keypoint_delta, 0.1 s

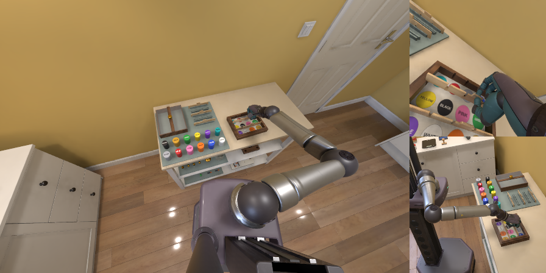R 314 755 618, -3 99 12, -22 -12 97, 0, tips 18 38 107, 19 52 109, 7 45 63, -10 43 56, -22 41 51. Base. Camera 812, 0 86 52, 100 0 0

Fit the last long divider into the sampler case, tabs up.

R501509500500500495498499504t503523484i505479481m500500500r500500500l500500500 B500500500
